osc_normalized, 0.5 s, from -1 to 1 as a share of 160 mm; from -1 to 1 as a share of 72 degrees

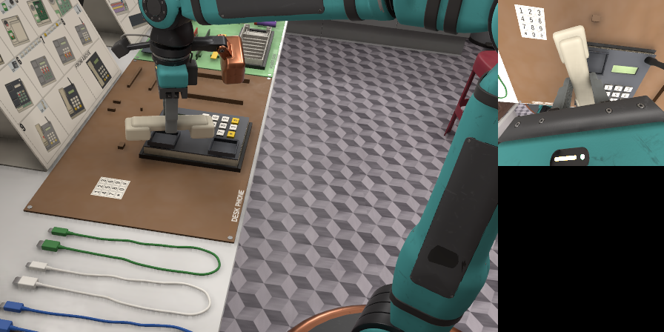R 554 -31 88, 0 0 -100, 62 -78 0, 33. Camera 49 745 635, 33 -75 -57, -89 -45 8

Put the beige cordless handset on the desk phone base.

[-0.128, -0.184, -0.096, -0.002, -0.001, -0.200, 0.58]
